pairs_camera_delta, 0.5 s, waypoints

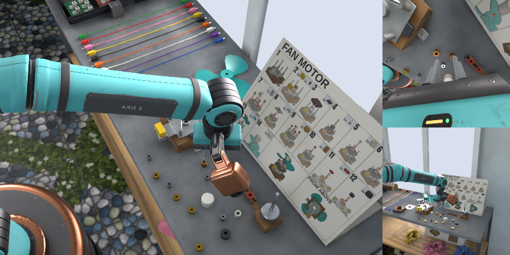R 61 77 1009, 0 58 81, 100 4 -2, 30. Camera 926, 0 -58 -81

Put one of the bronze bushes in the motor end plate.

position x=+17 y=+20 z=+10 rotation rx=-0.1 ry=+2.1 rz=+2.8
